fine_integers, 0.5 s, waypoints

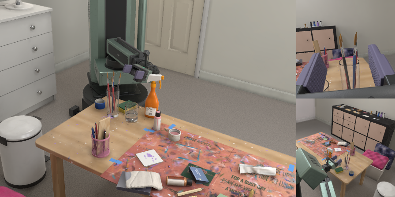R 554 -31 618, 57 -75 34, -81 -58 10, 66. Base. Camera 1941 -367 1225, -85 26 -46, 26 96 6
55418,-3076,61762,13322,-5751,18080,6564,0,0,0

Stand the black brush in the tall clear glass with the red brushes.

done
